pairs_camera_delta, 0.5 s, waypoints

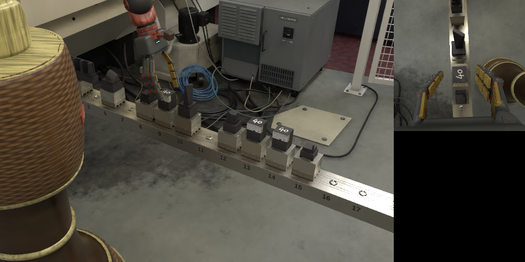R -97 -135 1399, 27 89 37, -56 46 -69, 88. Base. Camera 1378, 0 -84 -55

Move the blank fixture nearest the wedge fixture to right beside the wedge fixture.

position x=+1 y=+48 z=+31 rotation rx=+0.0 ry=-0.7 rz=+0.1 grip=-12 | base forward=+0 left=+0 turn_left=+0.0
